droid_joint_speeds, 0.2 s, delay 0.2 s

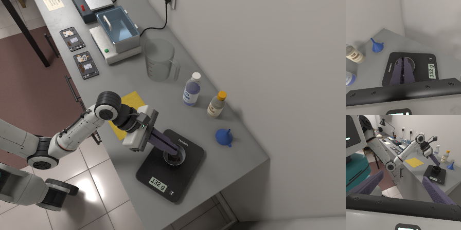R joints 49 34 -27 106 -67 86 -37, 392 -31 1106, -22 88 -41, 98 20 -10, 128. L joints 29 -2 25 109 9 -92 153, 602 356 950, 74 -4 -67, -6 -100 0, 5. Torso joints 369. Camera 600 127 1636, -4 46 -89, 97 25 8

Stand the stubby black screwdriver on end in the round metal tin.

[0.00, 0.00, 0.00, 0.00, 0.00, 0.00, 0.00, 0.00, 0.00, 0.00, 0.00, 0.01, 0.00, 0.00, 0.00, 0.75, 0.000]
